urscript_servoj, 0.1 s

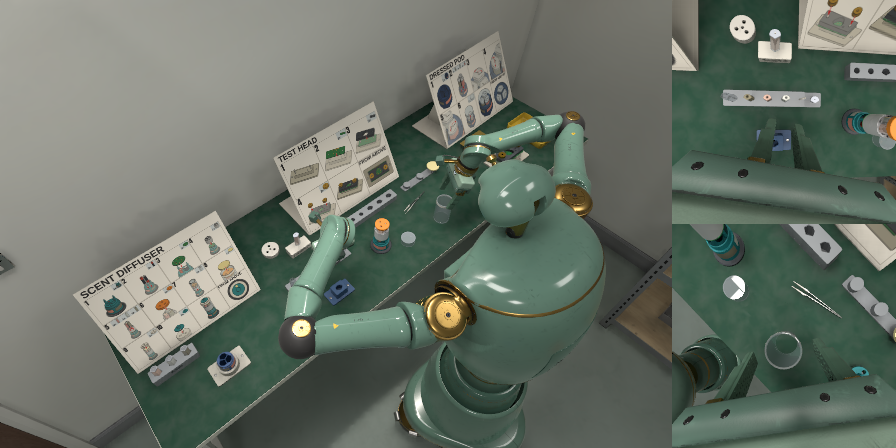R joints 105 62 -95 133 -116 84 -11, 410 -185 963, 16 27 -95, 85 -52 -1, 78. L joints 124 66 -109 128 -122 87 26, 465 263 1004, 34 -7 -94, -21 -98 0, 24. Torso joints 277. Base. Camera -145 656 2090, 50 -35 -79, -63 -78 -6
servoj([1.8374, 1.0796, -1.6529, 2.3176, -2.0264, 1.4586, -0.1911]) # right
rq_move(75) # right
servoj([2.1674, 1.1476, -1.8940, 2.2349, -2.1215, 1.5259, 0.4496]) # left
rq_move(200) # left
set_torso([0.277])
set_base([0.000, 0.000, 0.0000])

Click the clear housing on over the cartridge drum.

servoj([1.8161, 1.0677, -1.7070, 2.3223, -2.0700, 1.3997, -0.1477]) # right
servoj([2.1699, 1.1483, -1.8930, 2.2353, -2.1200, 1.5281, 0.4481]) # left
set_torso([0.276])
set_base([0.000, 0.000, -0.0001])
